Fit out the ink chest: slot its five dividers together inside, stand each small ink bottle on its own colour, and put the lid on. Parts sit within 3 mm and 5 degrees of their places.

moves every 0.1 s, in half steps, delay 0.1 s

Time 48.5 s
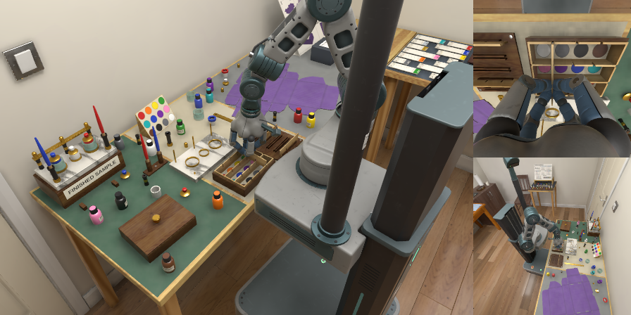C542 R500694475492599509401493487002t500490656i511500656m500511656r490500656e548571464

R504510498i470498478r531498477
R504508498500500498500i470498478r531498477
R504506498498500496500i470498478r531498477
R502506498495500493500i470498478m501470478r531498476
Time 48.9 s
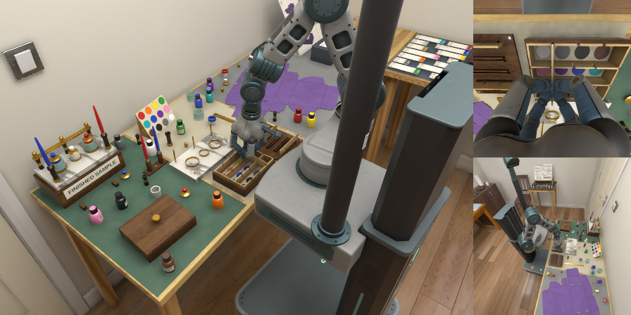C542 R501696475492599509401494487002t500490656i511500656m500511656r490500656e546572464

R502508500493500491500i470498478m501470478r531498476
R500510500493500489500t500520488i470498478m501470478r531498476
R500510502493500489500i470498478m501470478r531498476
R498506502i470498478m501470478r531498476
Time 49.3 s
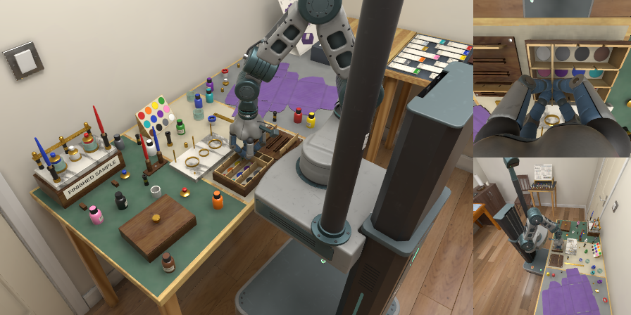C542 R500697475498600505401499487002t500490656i511500656m500511656r490500656e543573466

R500504502i470498477m501470478r531498476
Ri470498477m501470478r531498476
Ri470498478m501470478r531498477
Ri470498478m501470478r531498477
Ri470498478m501470478r531498477
Rt500515491i476498484m501476484r524498483
Rt500505497i492499495m500492495r509499495
R502498500t500499500i501500500m500501500r499500500
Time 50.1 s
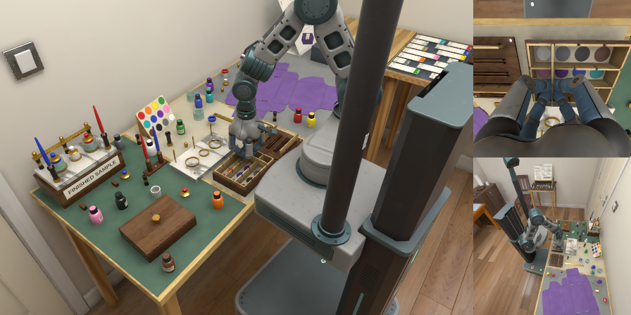C542 R500698475500600503401501487003t500490656i512500656m500511656r490500656e541574467

Rt500497500i503500500m500503500r497500500
Rt500495500i505500500m500505500r495500500
R500498500t500493500i506500500m500506500r494500500
Rt500493501i506500501m500506501r494500501
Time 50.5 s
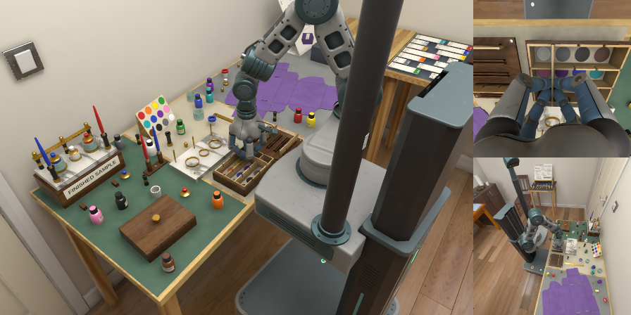C542 R501697475500600503401501487012t500485657i516500656m500516657r485500657e542573467

Rt500497501i502500501m500503501r496500501
hold
Ri501500500r501500500
R500494500i499500500m500499500r501500500
R500486500
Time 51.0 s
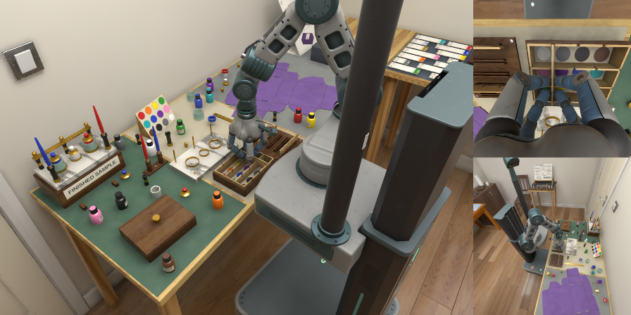C542 R501697475500600503401501487020t500481658i520500657m500520657r481500657e542573467

R500478500
R500476498
R503482486498502500500
R506492477496502500500
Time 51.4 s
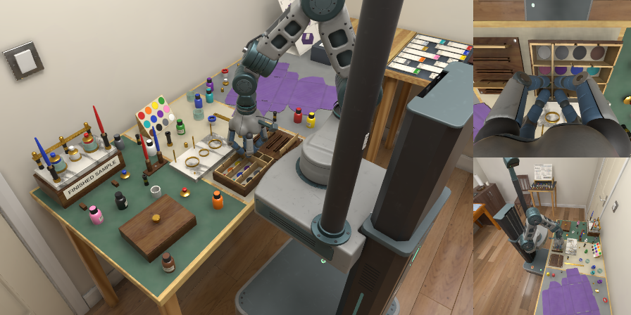C542 R501693475500600503401500487019t500481658i519500657m500519657r481500657e545571466

R509500475496500500500
R506506479496500500500
R503508486
R500512496
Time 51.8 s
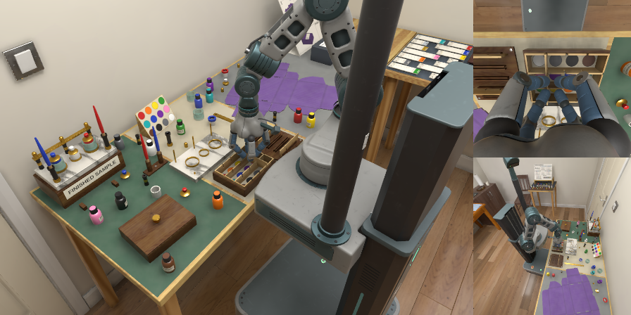C542 R502693470500600500401500488019t500481658i519500657m500519657r481500657e546571465

R500514500
R500516500r499500500
R500514500
R500512500
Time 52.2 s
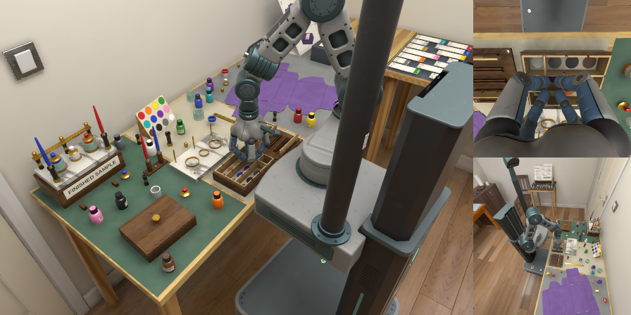C542 R502695469500600500401500488019t500481657i519500657m500519657r482500657e544572465

R500510502r499500501
hold
R500506500
Rr498500501
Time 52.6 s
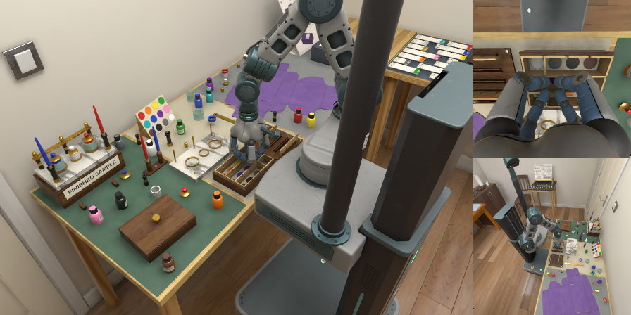C542 R502696469500600500401500488019t500481657i519500657m500519657r482500657e543572466

hold
hold
R502490500
R504474502498502500500r497500501
R507464513500514500500r499500500
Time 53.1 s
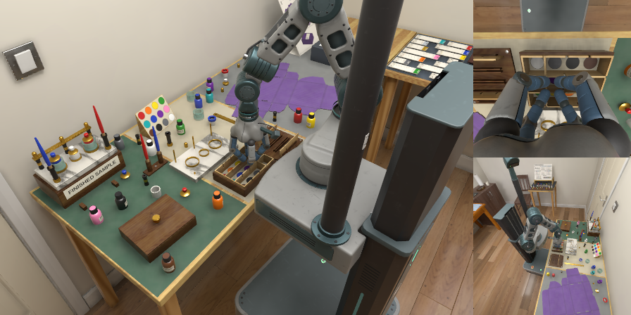C542 R502696469500600500401500488019t500481657i519500657m500519657r481500657e544572465

R510462523500526500500r501500500
R513470529500534500500
R515480532500536500500r501500500
R515486532500536500500
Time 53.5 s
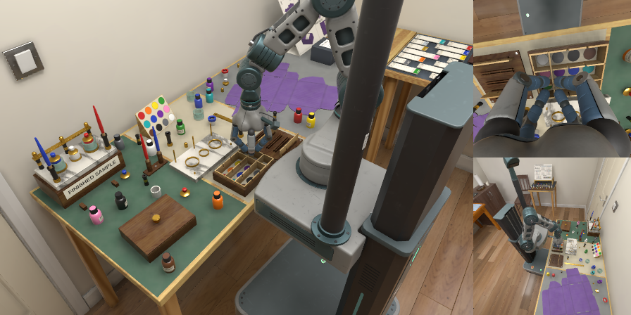C542 R504688473500600500400500505019t500481657i519500657m500519657r481500658e551569466

R515488534500538500500
R517492534500538500500
R517494534500538500500
R517494534500536500500
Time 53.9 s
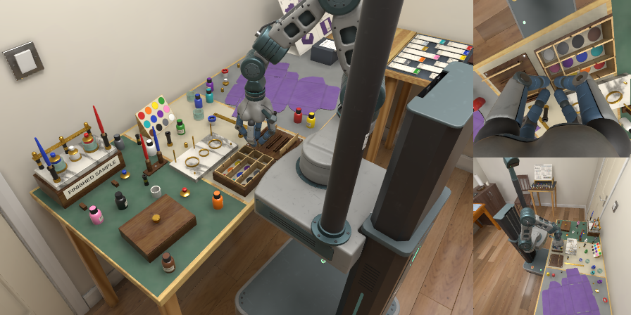C542 R508686481500600500405500532019t500481657i519500657m500519657r481500658e556568467

R516496536500536500500
R517496534500536498500
R517498534500538498500
R517498534502538500500
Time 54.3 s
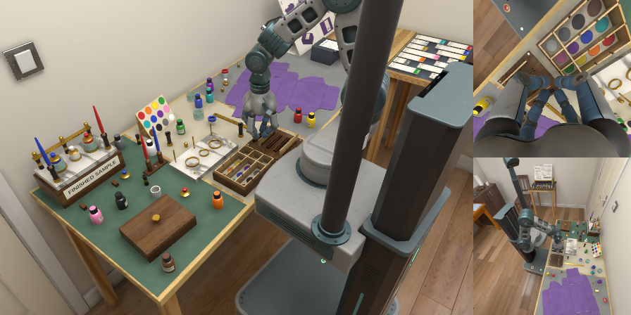C542 R511685488500600499417501556019t500481657i519500657m500519657r481500658e558568469

R516498536502536500500
R516500536500536500500
R517502534500536500500
R519502534500538500500
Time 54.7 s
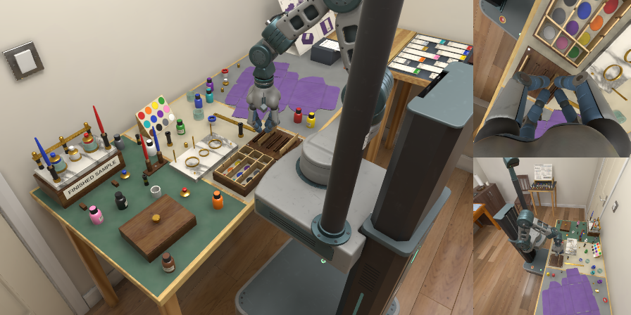C542 R515684496500600500436500577019t500481657i519500657m500519657r481500658e559569471

R517502534500538500500e507510507
R515506534500536500500
R517510532502536500500
R517516534502536500500
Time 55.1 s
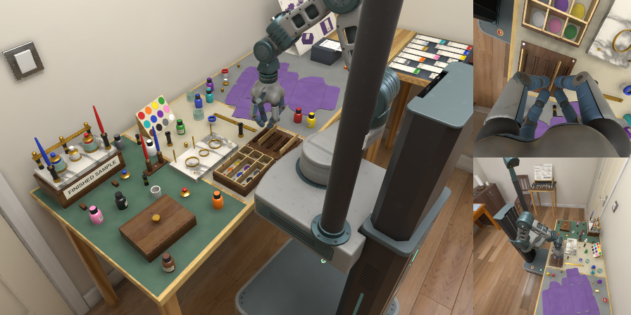C542 R519685503500600499460501592019t500481657i519500657m500519657r481500658e561570473

R515520532500536500500
R511526525500528500500
R508530517500518500500
R505526509
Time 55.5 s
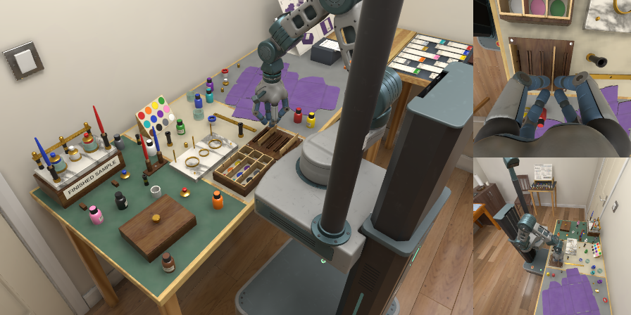C542 R522690509500600499484501599019t500481657i519500657m500519657r481500658e559572477

R502518502
R500510500
R500506500
hold
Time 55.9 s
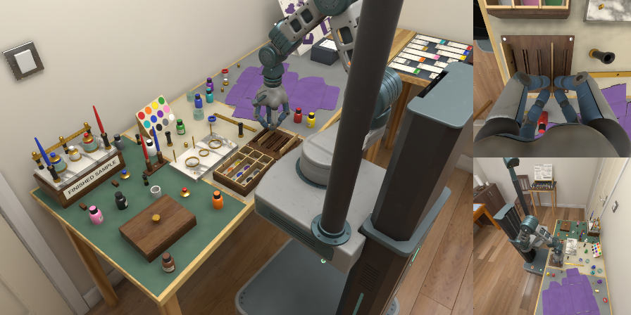C542 R522694511500600499487501599019t500481657i519500657m500519657r481500658e557574479

hold
hold
R500506498
R500514498502500498500
R498522500
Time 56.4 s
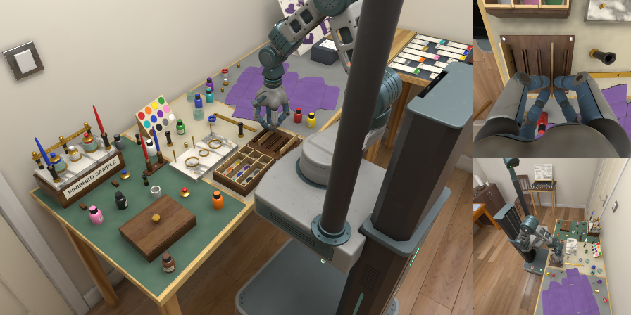C542 R522695511500600499487501599019t500481657i519500657m500519657r481500658e557574480

R498522500t500505500i496500500m500495500r505500500
R500520500
R500514500t500505500i495500500m500495500r506500500
R500508500t500505500i495500500m500495500r506500500
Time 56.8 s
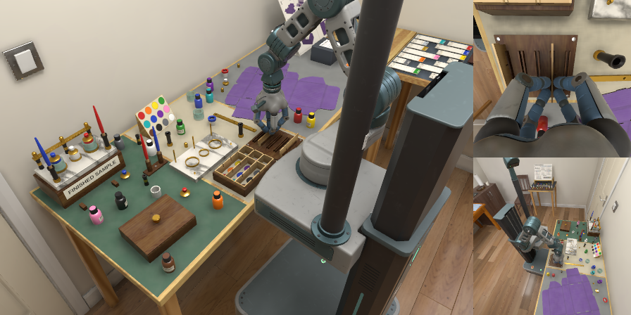C542 R522699510501600500487500599012t500484658i516500657m500516657r484500658e554576481

R500504500t500505500i495500500m500499500r503500500
Rt500508495i488500493m500488493r513500492
Rt500515490i476500484m500475484r525500483
Rt500521484i468500475m500467475r533500474
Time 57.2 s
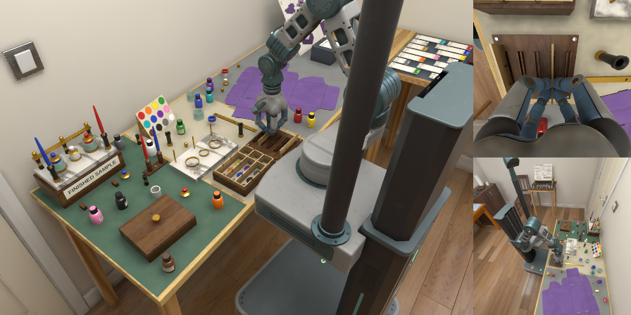C542 R522700510501600500487500599006t500488658i513500658m500513657r488500658e554577482

Rt500520486i469500477m500469477r531500476
R500496500r531500477
R500484500t500519488
R500468500
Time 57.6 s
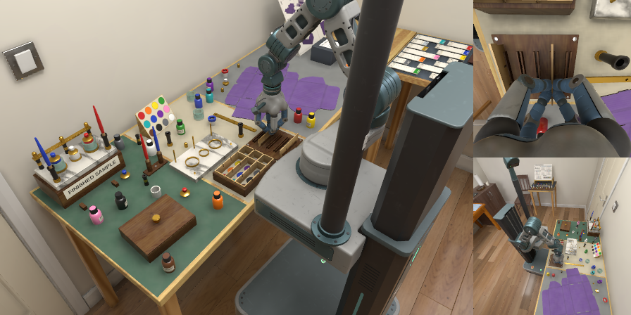C542 R522700510501600500487500599003t500489656i511500656m500511656r489500656e554577482

R498446498
R496432496500496500500
R491438485500484500500
R485452474502474500500
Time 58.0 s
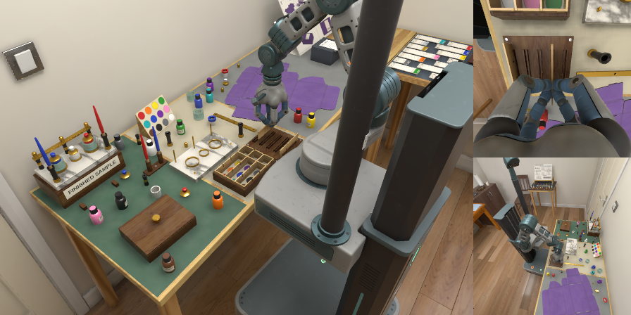C542 R522690510500600501486499599003t500489656i511500656m500511656r489500656e559572477

R479466470502466500500
R477474466502462500500
R477482466502462500500
R477486466502464500500
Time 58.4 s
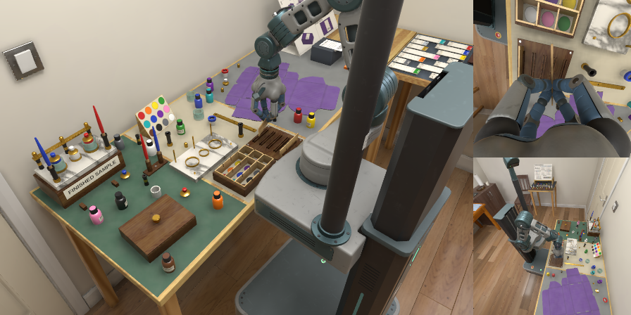C542 R518681504499600502464497593003t500489656i511500656m500511656r489500656e562568471

R478490464502462500500
R478490464502462500500
R478492464502464500500
R476494463502464500500e497500486
